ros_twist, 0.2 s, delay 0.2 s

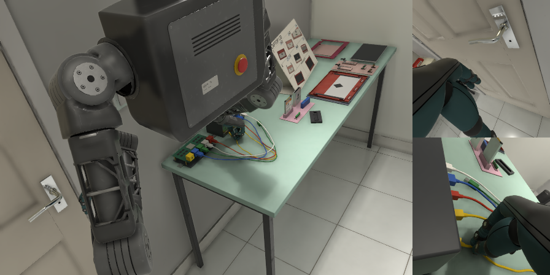R 314 -486 16, 2 -1 -100, -56 -83 0, 0, tips 15 40 126, 24 47 125, 7 49 126, -10 40 61. L 263 215 237, 0 0 -100, -58 -82 1, 96, tips 15 12 123, 21 -106 124, 4 -106 125, -13 -107 122. Base. Camera -534 493 949, 60 -56 -58, -74 -65 -14

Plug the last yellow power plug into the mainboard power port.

right_twist: {linear: {x: -0.039, y: 0.076, z: 0.000}, angular: {x: 0.00, y: 0.00, z: 0.00}}
right_gripper: {position: 0.000}
right_thumb: {thumb_x: 0.000, thumb_y: 0.000, thumb_z: 0.000}
right_index: {index_x: 0.000, index_y: 0.000, index_z: 0.000}
right_middle: {middle_x: 0.000, middle_y: 0.000, middle_z: 0.000}
right_ring: {ring_x: 0.000, ring_y: 0.003, ring_z: -0.006}
left_twist: {linear: {x: 0.000, y: 0.000, z: 0.000}, angular: {x: 0.00, y: 0.00, z: 0.00}}
left_gripper: {position: 0.096}
left_thumb: {thumb_x: 0.000, thumb_y: 0.000, thumb_z: 0.000}
left_index: {index_x: 0.000, index_y: 0.000, index_z: 0.000}
left_middle: {middle_x: 0.000, middle_y: 0.000, middle_z: 0.000}
left_ring: {ring_x: 0.000, ring_y: 0.000, ring_z: 0.000}
cmd_vel: {linear: {x: 0.000, y: 0.000}, angular: {z: 0.00}}
